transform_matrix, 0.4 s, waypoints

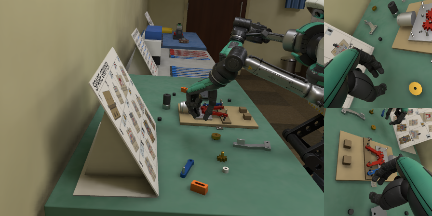R 451 -50 131, 0 -1 -100, 49 87 -1, 22, tips 15 29 124, 24 65 125, 6 65 125, -10 41 66, -22 39 60. L 611 304 87, -1 0 -100, -75 66 1, 19, tips 15 -29 124, 24 -64 125, 6 -64 125, -10 -40 66, -22 -39 60. Base. Camera 746 1239 446, -1 -94 -35, -100 -1 5
right matrix: -0.871 0.491 0.001 0.451 0.491 0.871 -0.013 -0.050 -0.007 -0.011 -1.000 0.131; gripper: 0.022; thumb: 0.015 0.029 0.124; index: 0.024 0.065 0.125; middle: 0.006 0.065 0.125; ring: -0.010 0.041 0.066; little: -0.022 0.039 0.060
left matrix: -0.658 -0.753 -0.011 0.611 -0.753 0.658 0.001 0.304 0.007 0.009 -1.000 0.087; gripper: 0.019; thumb: 0.015 -0.029 0.124; index: 0.024 -0.064 0.125; middle: 0.006 -0.064 0.125; ring: -0.010 -0.040 0.066; little: -0.022 -0.039 0.060
base: 0.000 0.000 0.000

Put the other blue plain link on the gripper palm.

right matrix: -0.871 0.491 0.000 0.451 0.491 0.871 -0.014 -0.050 -0.007 -0.012 -1.000 0.131; thumb: 0.015 0.028 0.124; middle: 0.006 0.066 0.125; little: -0.021 0.039 0.060
left matrix: -0.413 -0.911 -0.007 0.655 -0.911 0.413 -0.001 0.467 0.004 0.006 -1.000 0.076; thumb: 0.015 -0.030 0.124; middle: 0.006 -0.063 0.125; little: -0.021 -0.039 0.060
